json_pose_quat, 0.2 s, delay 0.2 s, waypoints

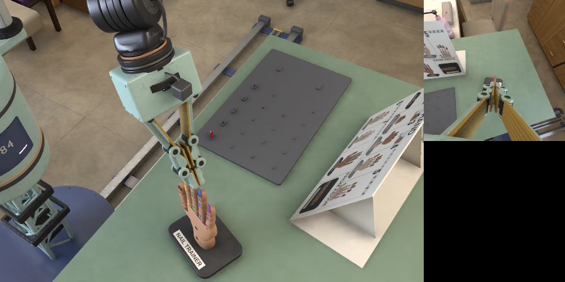R 651 89 274, 36 -12 -93, -36 -93 -1, 0. Base. Camera 972 -275 968, -37 51 -78, 84 55 -5
{"arm": {"position": [0.651, 0.089, 0.274], "rotation": [0.028, 0.965, -0.180, 0.189], "gripper": 0.000}, "base": [0.000, 0.000, 0.000]}

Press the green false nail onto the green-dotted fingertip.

{"arm": {"position": [0.652, 0.089, 0.274], "rotation": [0.032, 0.964, -0.183, 0.189], "gripper": 0.006}, "base": [0.000, -0.001, 0.000]}
